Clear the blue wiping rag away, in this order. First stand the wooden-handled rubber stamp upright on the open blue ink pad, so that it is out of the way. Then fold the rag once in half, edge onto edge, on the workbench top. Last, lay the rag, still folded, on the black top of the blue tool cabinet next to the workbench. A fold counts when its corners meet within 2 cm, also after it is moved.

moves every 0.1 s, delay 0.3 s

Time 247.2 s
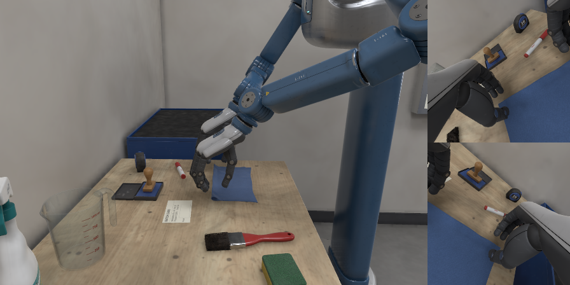C518 R507606522503600501400503501038t521537677i530596678m506596678r482597673l461599655e564531632 L506605467502600500600498498038t522463676i530404678m506404678r482403673l461400655e616493406

R501503501 L501504501
L501501500
hold
hold
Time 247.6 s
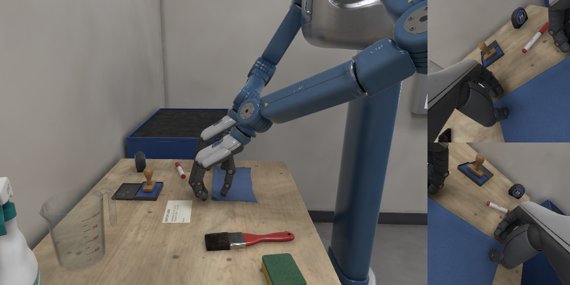C518 R507612523503600500400503502038t521537677i529596678m506596678r482597673l461599655e566533631 L505612467501600500600499497038t522463676i530404678m506404678r482403673l461400655e617498409

Ri501501501 Lt499500500
R502501501 L502501500
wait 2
R503501501t500504500i500496500m500497500r500497500l500497500 L503501500t500497500i500503500m500504500r500503500l500503500
R504501501t500506500i500494500m500496500r500495500l500495500 L504501500t500496500i500504500m500505500r500505500l500505500
R505502501m500495500r500495500 L505502500t500496500i500505500m500505500r500505500
R506502501t500505500i500493500m500495501r500495500l500495500 L506502500t500496500i500505500m500505500r500505500l500505500
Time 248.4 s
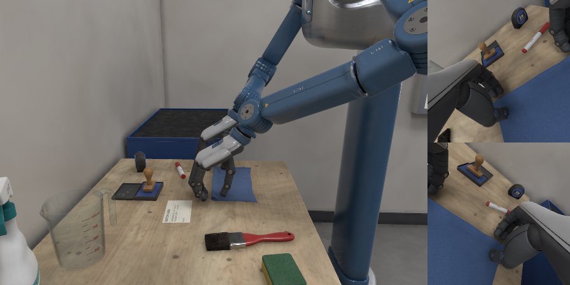C518 R507612523502600500400502502038t521537677i530595678m506596678r482597673l461599655e567533631 L505612467501600500600499497038t521463676i530404678m506404678r482403673l461400655e617498409

R506502501t500504500i500493499m500495500r500495500l500495500 L507502500t500496500i500506500m500505500r500505500l500506500
R506502501t500504500i500493499m500495500r500495500l500495500 L507502500t500496500i500506500m500505500r500505500l500506500
R506501502t500505500i500493500m500494500r500495500l500495500 L506502500t500497501i500506500m500505500r500505500l500506500
R506501502t500504500i500495500m500495500r500495500l500495500 L506502500t499497500i500507499m500505499r500505500l500506500
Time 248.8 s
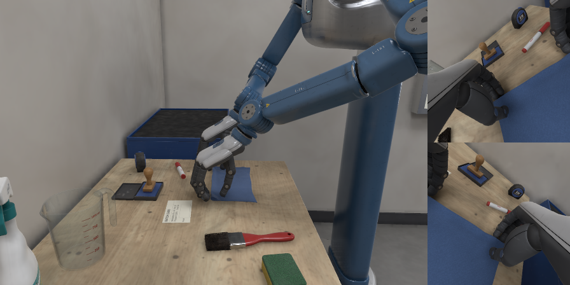C518 R507612523502600499400502502027t521543677i530591679m506591678r482591673l461594655e567533631 L506612467500600500600500497029t522459676i530407678m506410678r482409673l461406655e618498409

R505501501t500504500i500495500m500495500r500495500l500495500 L507502500t499496500i500508499m500506500r500505500l500506500
R505501501t500504500i500493500m500494500r500495500l500495500 L507502500t499495500i500507500m500505500r500505500l500506500
R506501501t500504500m500495500r500495500l500495500 L506501500i500505500m500505500r500505500l500506500
R506501501t500504500i500493499m500494500r500495500l500495500 L506502500t500497501i500506500m500505500r500505500l500506499
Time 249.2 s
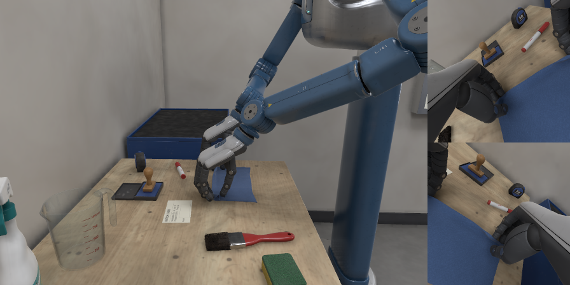C518 R509612523502600499400502502013t521549677i530583679m506584678r482584673l461587655e568533632 L507612467500600501600500498018t522454677i530413678m506417678r482415673l461414656e619497409

R505502501t500505500i500492499m500494500r500495500l500495500 L506502500t500496500i500507499m500505500r500505500l500506499
R504501502t500505500i500493499m500494500r500495500l500495500 L506502500t500495500i500507499m500505500r500505500l500506500
R504501502t500505500i499494499m500494500r500495500l500495500 Lt500495500i500507500m500506500r500505500
Rt500507499i499496498r500495500l500495500 Lt499496500i500506500r500505500
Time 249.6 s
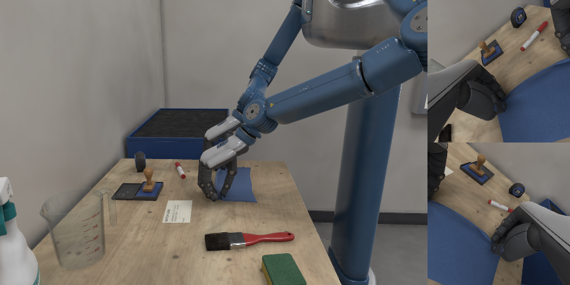C518 R511612522502600499400502502002t521554677i530577679m506577678r482578673l461581655e569534632 L509612466500600501600500498006t521448677i530419679m506423678r482422673l461422655e620497409

Rt500509497i499492497m500497498 Lt499495500i500506499
Rt501517494i499488496m500495497 Lt500495498m500503498
Rt502523492i499486495m501494497 Lt500488496i499509497m500505497
Lt501481494i498512496m500507497
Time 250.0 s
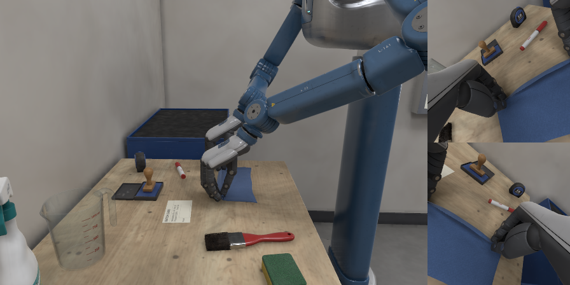C518 R511612522502600500400502502000t521555678i530574679m506571679r482572673l461574655e569534632 L510612466501600500600499497000t522444677i530426679m506428679r482428673l461427655e620496408

Ri498487495 Lt501479493i498513495m500507497
hold
hold
R501493502 L503493500
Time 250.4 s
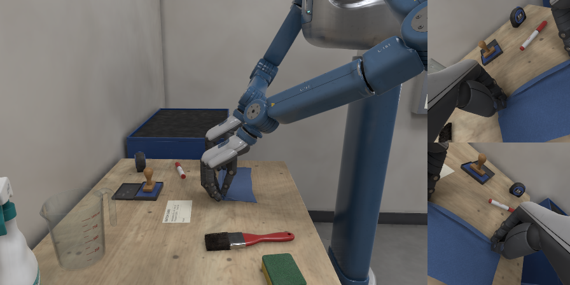C518 R512612522503600500400503502000t522556678i531573679m506570678r482570673l461573655e569534632 L510612467501600500600499497000t522444677i530427679m505429679r482430673l461428655e620496408

R502483502 L504483500
R505471501e493495503 L505471500
R509463501e492495503 L509463501
R516456502e494496502 L516456501
R523454502e496498501 L524454501
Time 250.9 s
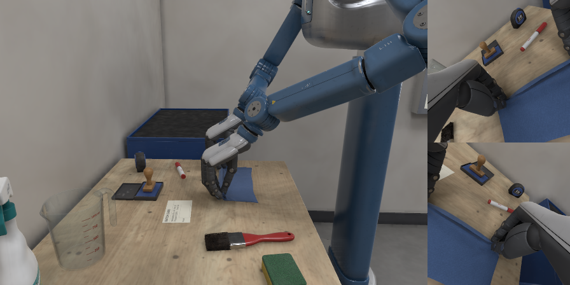C518 R512609523503600500400503502000t521556677i530574679m506570678r482570673l461573655e569534632 L510609466501600500600499498000t521443677i530427679m505429679r482430673l461428655e620494407

R530458501e499499498 L530457500
R535464500501500499500e503502495 L535464500
R537470500e506503494 L537471501e487440481
R538475500e507504493 L538475500e476435484
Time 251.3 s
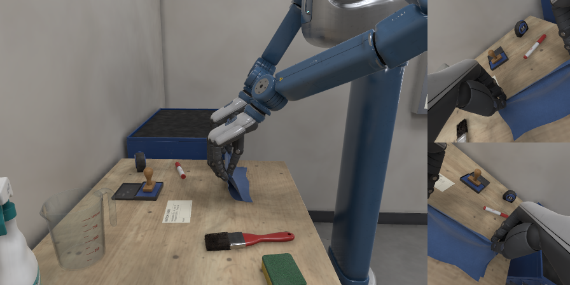C518 R517592523502600499400502503000t521556677i530574679m506570678r482570673l461573655e567533635 L516592466500600500600500498000t521443677i530427679m505429679r482430673l461428655e622480399

R536480500e507504492 L536480500e472439488
R534485500e508505492 L534485501500501499500
R528488500e507504492 L528488501
R523492501e505503493 L523491501
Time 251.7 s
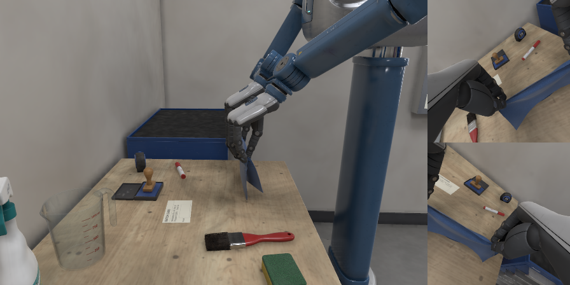C518 R532579522502600499400502503000t521556677i530574679m506570678r482570673l461573655e569534635 L531579466500600500600500498000t521443677i530427679m505429679r482430673l461428655e618455391

R515494501 L515494500
hold
hold
L502499501
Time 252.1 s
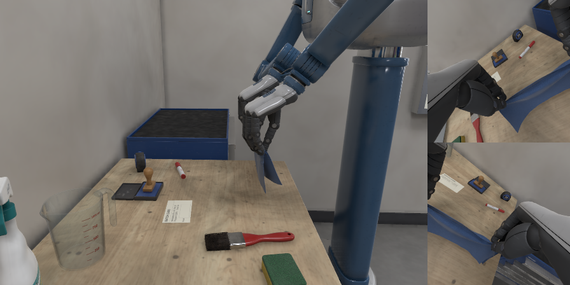C518 R544574522502600499400502503000t521556677i530574679m506570678r482570673l461573655e573536633 L542574466500600501600500497000t521443677i530427679m505429679r482430673l461428655e606437390

hold
hold
hold
hold
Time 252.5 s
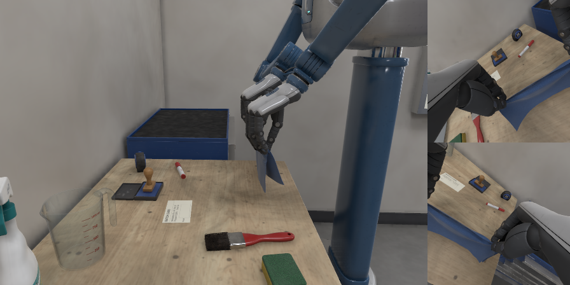C518 R545574522503600500400503502000t521556677i530574679m506570678r482570673l461573655e573536633 L544574466501600500600499497000t521443677i530427679m505429679r482430673l461428655e604435390

L501499501
hold
R500501501 L500501501
R496507501 L496507501
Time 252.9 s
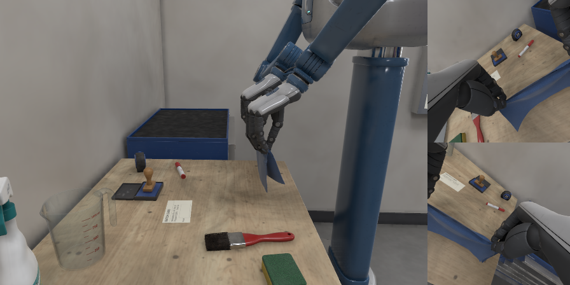C518 R545574522503600500400503502000t521556677i530574679m506570678r482570673l461573655e573536633 L544574466501600500600499497000t521443677i530427679m505429679r482430673l461428655e604435390

R491515501 L491514501
R485522501 L486521500
R481525501e496498504 L481524500
R476526502e494496503 L476526500
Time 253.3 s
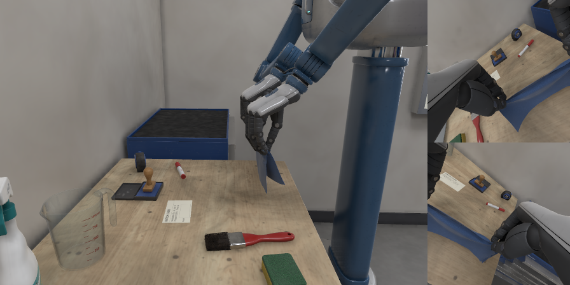C518 R544575522503600500400503502000t521556677i530574679m506570678r482570673l461573655e573536633 L543575466501600500600499497000t521443677i530427679m505429679r482430673l461428655e607438390

R472527502e494496502 L472526501
R471527502e494496501 L470526502
R471526502e493497499 L470526502499499501500
R470524502e493496498 L470525502
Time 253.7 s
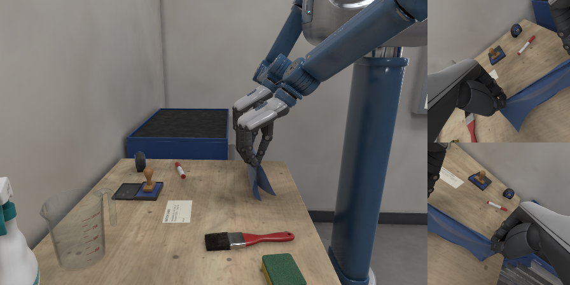C518 R536586522503600501400503502000t521556677i530574679m506570678r482570673l461573655e572536634 L535585465502600500600498497000t521443677i530427679m505429679r482430673l461428655e621459392

R470524501e493496496 L471524501
R471523501e493496494 L471523501500500501500
R473522501e493496494 L473522501
R476519501 L475518500
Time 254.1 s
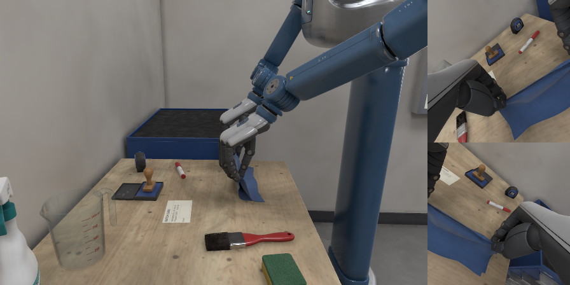C518 R524597522504600501400504502000t521556677i530574679m506570678r482570673l461573655e569534634 L522597466502600500600498497000t521443677i530427679m505429679r482430673l461428655e622478399

R479515501 L480514500
R485510501 L485510501
R489506502 L490507501
R495502501 L495503501
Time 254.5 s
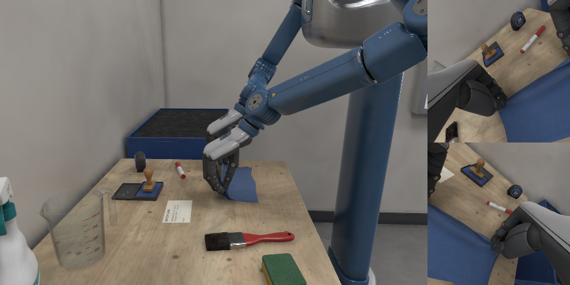C518 R512607523504600501400504503000t521556677i530574679m506570678r482570673l461573655e567533632 L510607467502600500600498497000t521443677i530427679m505429679r482430673l461428655e617491405

hold
hold
hold
hold
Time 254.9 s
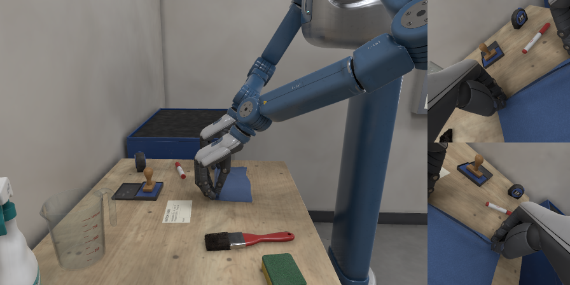C518 R506611523503600500400503503000t521556677i530574679m506570678r482570673l461573655e566532631 L505611467502600500600498497000t521443677i530427679m505429679r482430673l461428655e614495408

hold
Rt502517494i499490496m500498498r500503500l500503500 Lt502484494i499509496m501503497r500497500l500497500
Rt501501498i500504500m499510500r499514501l499508500 Lt501500498i500495500m501491499r499487501l499490500
Rt500485499i500518499m499525502r500520501l499518501 Lt500516499i500482499m500475502r500480501l499482501
Rt500479500i500519500m500519500r500522500l500518500 Lt500521500i500479499m500482500r500478500l500480500
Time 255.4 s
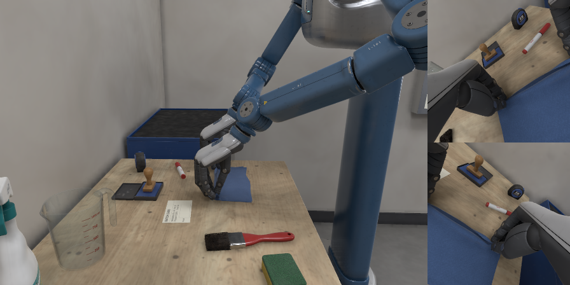C518 R507611523503600500400503503000t521556677i530574679m506570678r482570673l461573655e566532631 L505611467501600500600499497000t521443677i530427679m505429679r482430673l461428655e615495408

Ri500515500m500513499r501513499l500513500 Lt500519501m500487499r501487499
Rt500492500i500508499m500505499r500507499l501510499 Lt500508500m501495498r500493499l501490499
Ri500503499m500504500 Lt500502500
Lm500498500
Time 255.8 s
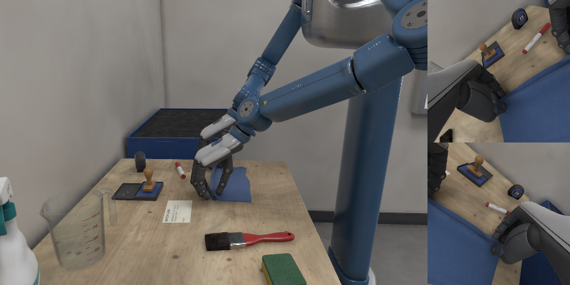C518 R507611523503600500400503503024t521545676i530588679m505591679r482590673l460589656e566532631 L505611467501600500600499497024t521455676i530411678m505409679r482410673l460410656e615495408

hold
Rl500501500
L501498500
hold
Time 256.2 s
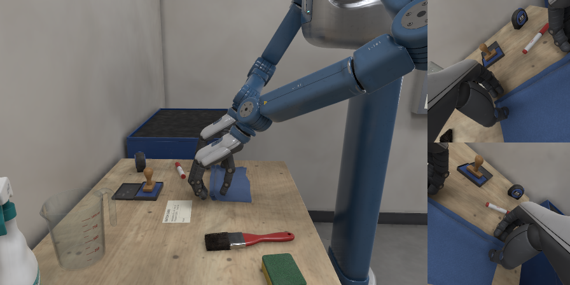C518 R507611523503600500400503503038t521537676i530596678m505596678r482597673l461599655e566532631 L505611467501600500600499497038t521463676i530404678m506404678r482403673l461400655e615495408

R498497501 L498497501
R494495501 L495495502
R490490501 L490490501
R487484501 L487484501
R491476501e487492500 L490476501
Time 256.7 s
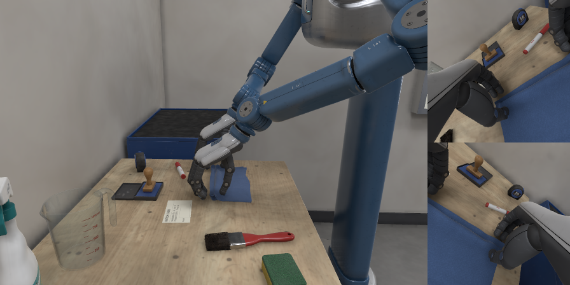C518 R506610523503600500400503503038t521537676i530596678m505596678r482597673l461600655e566532631 L504610467501600500600499497038t521463676i530404678m506404678r482403673l461400655e614495408

R499470501e488493502 L500469501
R508469502e494496503 L509468501
R516473501e499499502 L516473501
R518480501 L519480501
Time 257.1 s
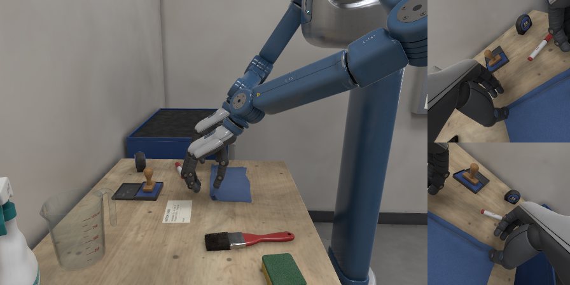C518 R501603523503600500400503503038t521537676i530596678m505596678r482597673l461600655e563530631 L500603466501600500600499497038t521463676i530404678m506404678r482403673l461400655e611493407

R516486501 L516486501
R510492501 L510491501
hold
hold
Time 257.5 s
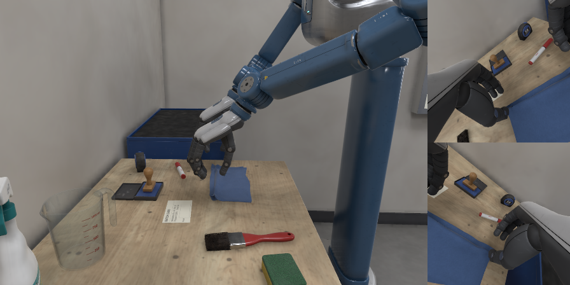C518 R507593523502600500400502503038t521537676i530596678m505596678r482597673l461600655e562530634 L506593466500600500600500497038t521463676i530404678m506404678r482403673l461400655e613484401

hold
hold
R501505501 L500505501
R498516501 L496516501
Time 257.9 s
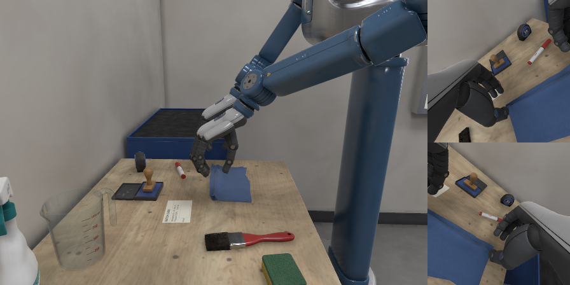C518 R508592523503600500400503503038t521537676i530596678m505596678r482597673l461600655e562530634 L507592467501600500600499497038t521463676i530404678m506404678r482403673l461400655e614481400

R496526501500499501500 L493525501
R494529501 L491529500
R495528501499500502500 L492528500500499501500
R497525501 L496525501
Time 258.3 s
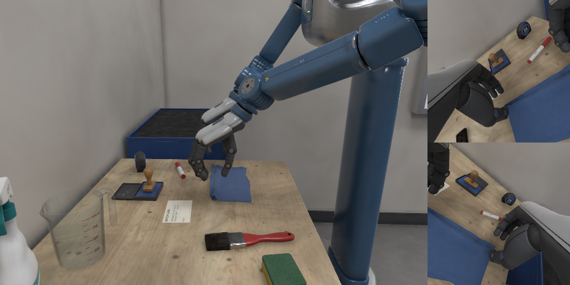C518 R507596523503600500400503502038t521537676i530596678m505596678r482597673l461600655e563530633 L505596467501600500600499497038t521463676i530404678m506404678r482403673l461400655e614484401

R500521501 L499520501
R501516501500500501500 L500516501
R501510501 L500510501
R501505500 L501505501
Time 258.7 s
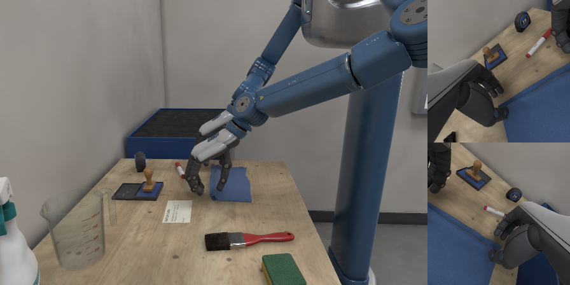C518 R505608523502600500400502502038t521537676i530596678m505596678r482597673l461600655e566532632 L502608466501600500600499498038t521463676i530404678m506404678r482403673l461400655e613494407

R501502501 L501501500
hold
hold
hold
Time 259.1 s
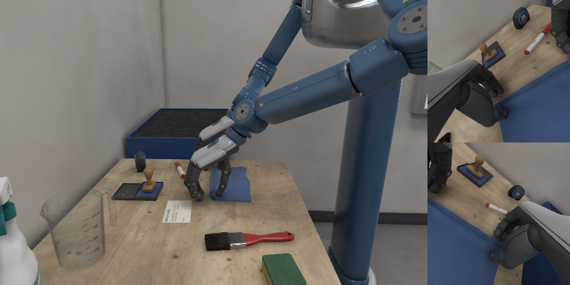C518 R505612522501600500400501502038t521537676i530596678m505596678r482597673l461600655e567533630 L502612467501600500600499498038t521463676i530404678m506404678r482403673l461400655e613498409

hold
R502501501t500501500i500499500m500498500r500498500l500498500 L503501500t500498500i500501500m500501500r500502500l500502500
R503501501t500504500i500496500m500495500r500495500l500495500 L504501500t500495500i500504500m500504500r500505500l500505500
R505501501 L505501500l500505500
R505501502t501504500i500495500m500495500r500495500l500495500 L506501500t500496500i500504500m500504500r500505500l500505500
R505501502t501504500i500495500m500495500r500495500l500495500 L506501500t500496500i500504500m500504500r500505500l500505500
R505501502i500495500m500495500r500495500l500495500 L505501500t500497500i500504500m500504500r500505500l500505500
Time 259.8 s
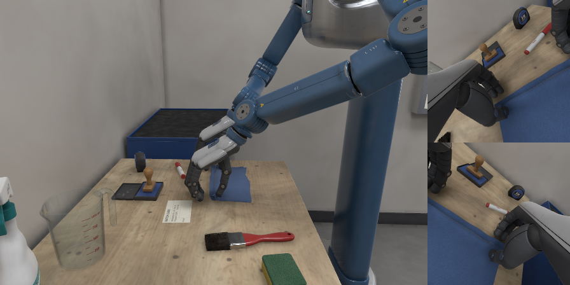C518 R505612522501600500400501502036t521538676i530595678m506594678r482594673l461598655e567533630 L502612467501600500600499498035t521462676i530405678m506405678r482406673l461402655e614498409

R505501501t500503500i500495500m500495500r500495500l500495500 L505501501t500497500i500505500m500504500r500505500l500505500
R505501501t500503500i500495500m500495500r500495500l500496500 L506501501t499497500i500505500m500504500r500505500l500505500
R506501501i500495500m500495500r500495500l500496500 L506501501t500497500i500505500m500504500r500505500l500505500
R506501502t500503501i500494500m500495500r500495500l500496500 L506501500t500497500i500505500m500504500r500505500l500505500
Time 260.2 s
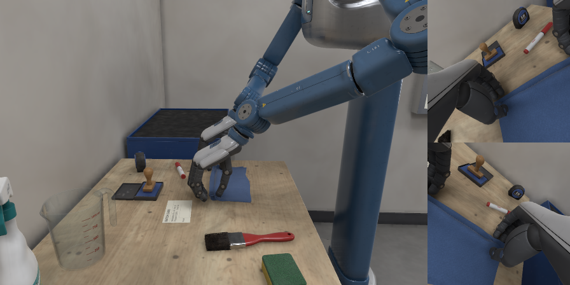C518 R507612522501600500400501502024t521543676i530589678m506587678r482588673l461591655e568533631 L504612466501600500600499498025t522456676i530410678m506411678r482412673l461409655e615497409

R506501501t500503501i500494500m500495500r500495500l500496500 L506501500t500497500i500506500m500504500r500505500l500505500
R506501501t500504501i500494500m500495500r500495500l500496500 L507501501t500497500i500506499m500505500r500505500l501505500
R505501501t500504500i500494500m500495500r500495500l500495500 L506501501t499497500i500506499m500505500r500505500l501505500
R504501502t500504500i500494500m500494500r500495500l500495500 L505501501t500497501i500505500m500505500r500505500l500505500
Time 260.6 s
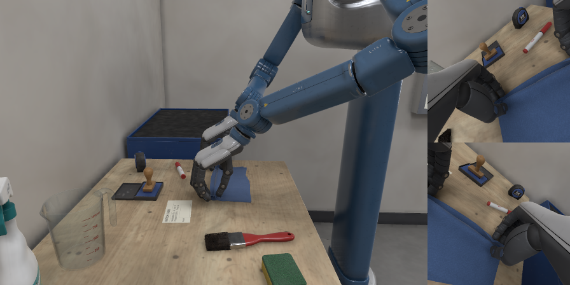C518 R508612522501600500400501502014t521547676i530584678m506581678r482581673l461586655e569534631 L505612466500600500600500498016t522452676i530415678m506416678r482419673l460415655e616497409

Rt500505500i500493499m500494499r500495500l500495500 Lt500498501i500504500m500505500r500505500l500505500
R503501501i500492499m500494500r500495500l500495500 L503501500t500497500i500505500m500505500r500505500l500505500
Rt500505500l500495500 Lt500495500i500505500m500505500
Rt500505498i499495498m500498499 Li500505500m500505500
